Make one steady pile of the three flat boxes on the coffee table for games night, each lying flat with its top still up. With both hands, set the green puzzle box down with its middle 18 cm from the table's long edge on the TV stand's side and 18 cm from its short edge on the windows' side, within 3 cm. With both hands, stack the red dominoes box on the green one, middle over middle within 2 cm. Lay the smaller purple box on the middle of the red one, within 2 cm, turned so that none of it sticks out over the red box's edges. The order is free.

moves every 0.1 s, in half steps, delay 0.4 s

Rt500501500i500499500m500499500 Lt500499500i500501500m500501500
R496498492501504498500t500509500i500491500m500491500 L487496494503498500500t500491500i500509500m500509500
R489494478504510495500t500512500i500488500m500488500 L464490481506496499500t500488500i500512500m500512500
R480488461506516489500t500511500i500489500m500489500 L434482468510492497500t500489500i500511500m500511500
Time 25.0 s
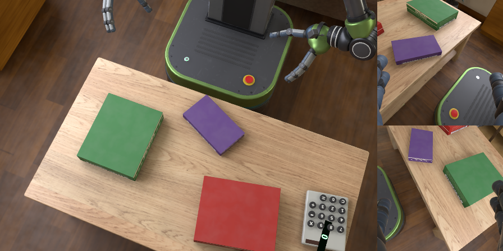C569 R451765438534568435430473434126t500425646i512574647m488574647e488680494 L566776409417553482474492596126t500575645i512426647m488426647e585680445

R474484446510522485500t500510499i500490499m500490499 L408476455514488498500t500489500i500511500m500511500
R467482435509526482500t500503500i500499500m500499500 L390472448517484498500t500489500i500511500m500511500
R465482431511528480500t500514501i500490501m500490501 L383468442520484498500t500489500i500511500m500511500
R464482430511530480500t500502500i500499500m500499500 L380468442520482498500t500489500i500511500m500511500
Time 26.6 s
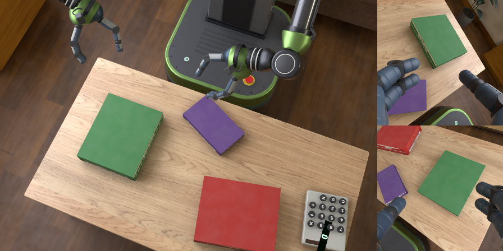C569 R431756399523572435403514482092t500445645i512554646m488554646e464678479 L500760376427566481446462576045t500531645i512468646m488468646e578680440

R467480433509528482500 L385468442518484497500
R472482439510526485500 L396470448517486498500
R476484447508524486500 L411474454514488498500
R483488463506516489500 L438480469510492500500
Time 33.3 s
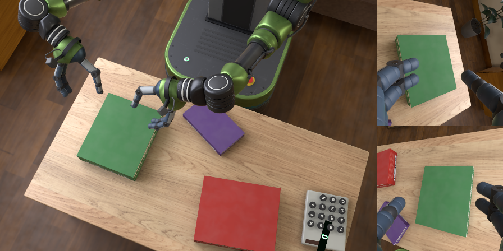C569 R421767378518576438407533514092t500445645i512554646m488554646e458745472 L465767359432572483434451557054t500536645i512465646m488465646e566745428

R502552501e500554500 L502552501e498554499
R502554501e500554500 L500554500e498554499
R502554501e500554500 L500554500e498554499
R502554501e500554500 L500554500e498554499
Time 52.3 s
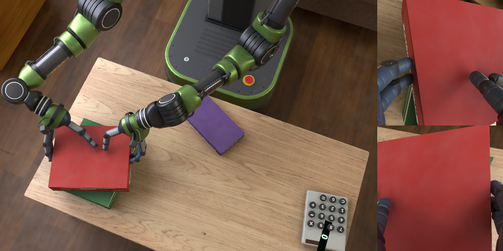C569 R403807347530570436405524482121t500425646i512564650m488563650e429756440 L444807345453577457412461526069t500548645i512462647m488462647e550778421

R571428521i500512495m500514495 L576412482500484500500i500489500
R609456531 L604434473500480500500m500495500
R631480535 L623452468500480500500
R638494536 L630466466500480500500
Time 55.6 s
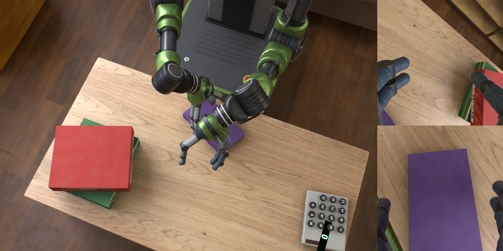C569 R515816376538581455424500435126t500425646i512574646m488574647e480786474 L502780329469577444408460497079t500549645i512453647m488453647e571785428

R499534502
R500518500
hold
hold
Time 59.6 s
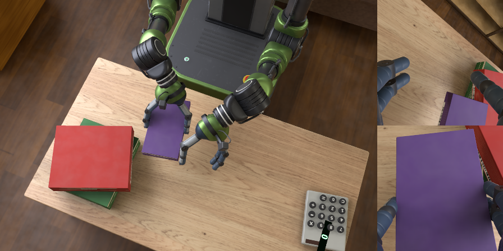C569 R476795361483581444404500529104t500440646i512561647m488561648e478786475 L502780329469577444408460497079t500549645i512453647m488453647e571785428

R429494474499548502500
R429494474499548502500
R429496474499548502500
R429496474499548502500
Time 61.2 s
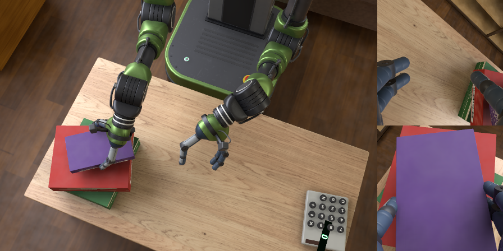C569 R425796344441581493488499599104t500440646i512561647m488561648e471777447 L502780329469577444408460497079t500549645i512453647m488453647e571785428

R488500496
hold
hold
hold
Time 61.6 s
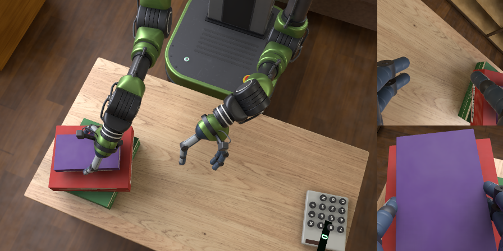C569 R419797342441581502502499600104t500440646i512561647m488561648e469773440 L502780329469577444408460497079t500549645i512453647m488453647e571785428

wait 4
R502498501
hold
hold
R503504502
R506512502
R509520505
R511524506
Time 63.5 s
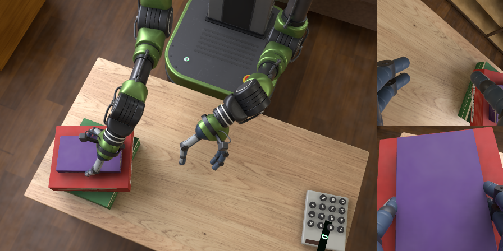C569 R421802342441580502503499600108t500438646i512562647m488563647e470774442 L502780329469577444408460497079t500549645i512453647m488453647e571785428

Rt500497500i500504500m500504500
Rt500491501i500509500m500509500
Rt500490500i500508500m500511499
Ri500506500
R500498500t500497499m500502500
Rm500499500
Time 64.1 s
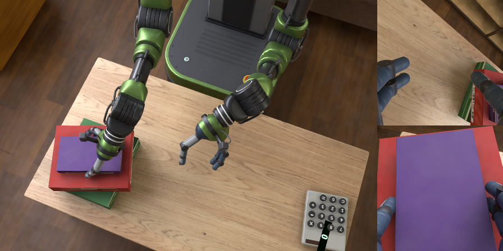C569 R421803342441581502503500600118t500433646i512568647m488568647e470774442 L502780329469577444408460497079t500549645i512453647m488453647e571785428

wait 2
R500480503
R500458503
R504428511
R508408522
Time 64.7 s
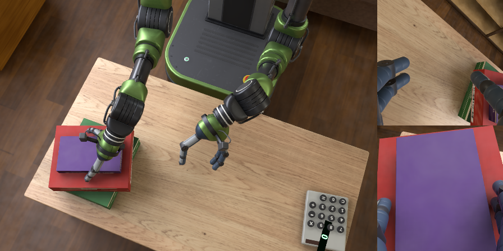C569 R421803342441581502503500600126t500425646i512574647m488574647e470774442 L502780329469577444408460497079t500549645i512453647m488453647e571785428

R520402549
R528404574
R534416591
R536428596
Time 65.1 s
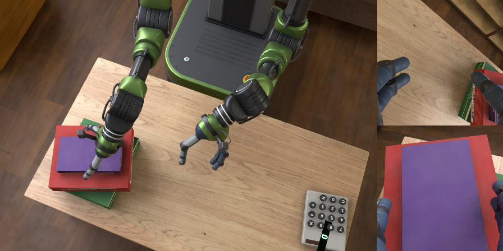C569 R422791344441581501503500600126t500425646i512574647m488574647e470773441 L502780329469577444408460497079t500549645i512453647m488453647e571785428

R534444586
R528456571
R518474545
hold
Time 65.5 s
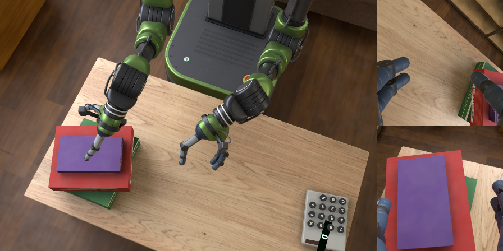C569 R427777358441581501503501600126t500425646i512574647m488574647e472777447 L502780329469577444408460497079t500549645i512453647m488453647e571785428

hold
hold
hold
hold
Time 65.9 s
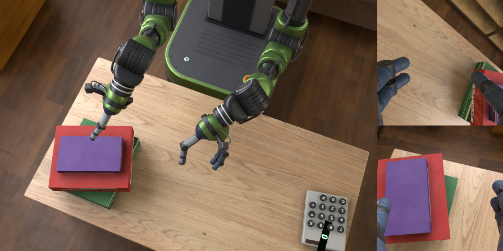C569 R430773365441581501503501600126t500425646i512574647m488574647e474779451 L502780329469577444408460497079t500549645i512453647m488453647e571785428

hold
hold
hold
hold
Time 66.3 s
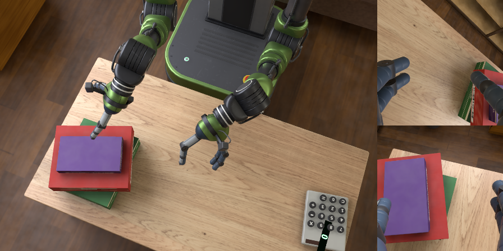C569 R430773365441581502503500600126t500425646i512574647m488574647e474779451 L502780329469577444408460497079t500549645i512453647m488453647e571785428

hold
hold
hold
hold
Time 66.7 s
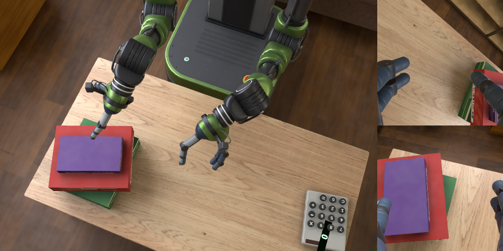C569 R430773365441581502503500600126t500425646i512574647m488574647e474779451 L502780329469577444408460497079t500549645i512453647m488453647e571785428

done
